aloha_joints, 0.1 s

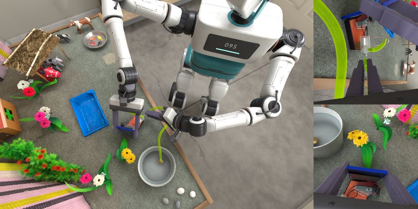R joints -34 127 23 109 -96 33 48, 582 -338 81, 64 7 -77, 9 -100 -1, 79. L joints 78 -5 -77 58 -67 56 36, 464 -268 55, -18 -80 -57, -14 -55 82, 8. Torso joints 222. Camera 693 -171 782, -36 -10 -93, -27 96 1
[1.353, -0.095, -1.352, 1.014, -1.161, 0.969, 0.632, 0.06, -0.592, 2.208, 0.395, 1.905, -1.675, 0.574, 0.831, 0.62, 0.222]

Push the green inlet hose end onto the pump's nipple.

[1.348, -0.099, -1.349, 1.003, -1.155, 0.965, 0.646, 0.00, -0.609, 2.197, 0.410, 1.886, -1.619, 0.548, 0.729, 0.47, 0.222]
